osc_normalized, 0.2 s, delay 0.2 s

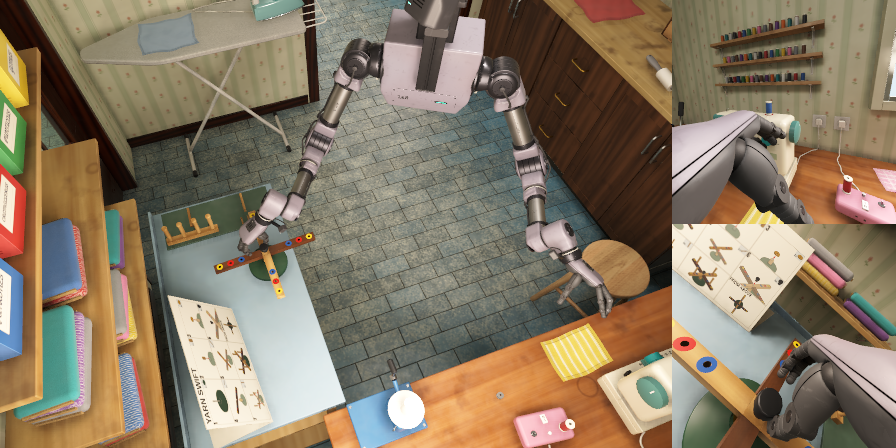R 511 -493 122, 0 1 -100, 67 -74 -1, 50, tips 10 10 124, 23 75 125, 5 75 125, -11 40 66, -27 38 59. L 588 559 293, 70 5 -71, -29 -89 -34, 96, tips 15 12 123, 26 -105 124, 5 -106 125, -16 -106 122, -40 -102 103. Base. Camera 1260 -15 1573, -53 -13 -84, -22 98 -1

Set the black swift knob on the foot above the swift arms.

[0.026, 0.052, -0.002, -0.002, -0.001, 0.029, 0.52, 0.007, 0.001, 0.001, 0.000, 0.000, 0.000, 0.000, 0.000, 0.000, 0.000, 0.000, 0.000, 0.000, 0.000, 0.000, 0.000, 0.000, 0.000, 0.000, 0.000, 0.000, -1.00, 0.000, 0.000, 0.000, 0.000, 0.000, 0.000, 0.000, 0.000, 0.000, 0.000, 0.000, 0.000, 0.000, 0.000, 0.000, 0.000, 0.000, 0.000]
